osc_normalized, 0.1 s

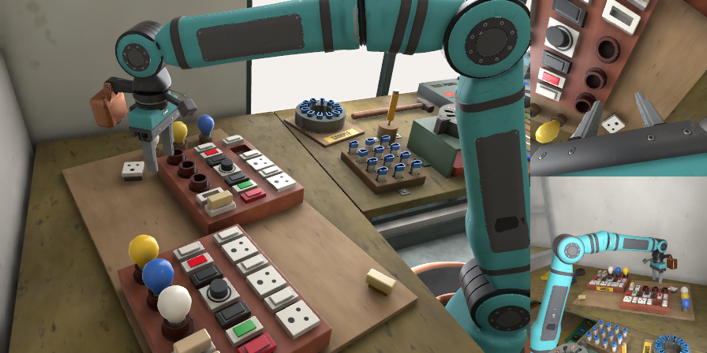R 753 -295 105, -1 0 -100, 53 85 0, 58. Base. Camera 747 477 568, -23 -80 -56, -97 26 3

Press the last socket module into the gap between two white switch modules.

[0.083, -0.107, -0.024, 0.014, -0.007, 0.150, -0.05, 0.000, 0.000, 0.000]
